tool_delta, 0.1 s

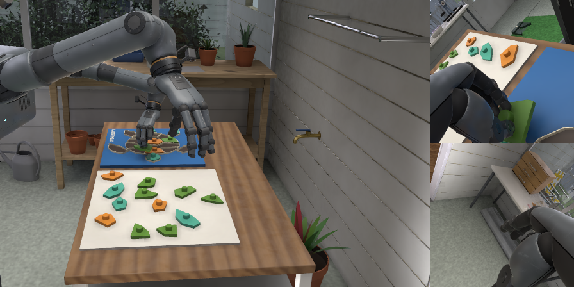R -40 330 903, 0 100 0, 62 0 -79, 96, tips 17 -13 122, 29 106 123, 6 107 125, -18 107 121. L -261 677 1796, 0 100 -2, 23 2 97, 11, tips 17 -32 123, 25 -61 125, 6 -59 124, -13 -42 56. Base. Camera 1560, 2 35 94, 100 -4 0

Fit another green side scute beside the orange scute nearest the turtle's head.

R500500500i500500500r500500500 L530539504501501500489t502484494i499510497m500508497r500500500 B500500500
